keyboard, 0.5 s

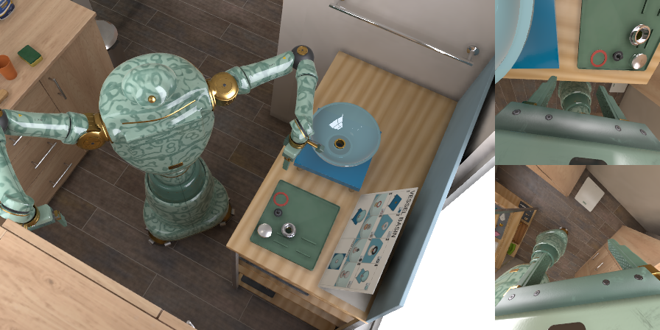R -604 1434 437, 0 100 0, -93 0 -37, 110. L 197 1627 776, -8 99 -10, -57 -13 -81, 76. Base. Camera 1808, 2 91 42, 100 -2 0

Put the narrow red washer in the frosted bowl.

L> a25 f76 s75 i5 e10 l4
